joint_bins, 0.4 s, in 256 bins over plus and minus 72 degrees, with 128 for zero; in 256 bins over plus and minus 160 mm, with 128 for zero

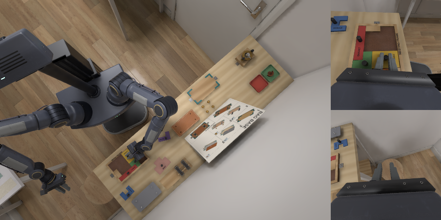R joints 86 23 60 126 28 -8 103, 458 -382 113, 74 2 -67, 3 -100 0, 21. L joints 19 50 24 111 35 20 60, 449 13 29, 11 -75 -65, -99 -14 0, 12. Torso joints 532. Base. Camera 391 305 1256, -9 5 -100, 45 90 1

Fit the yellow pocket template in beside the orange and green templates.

128 128 128 128 128 128 128 50 128 128 128 128 128 128 128 64 128 128 128 128
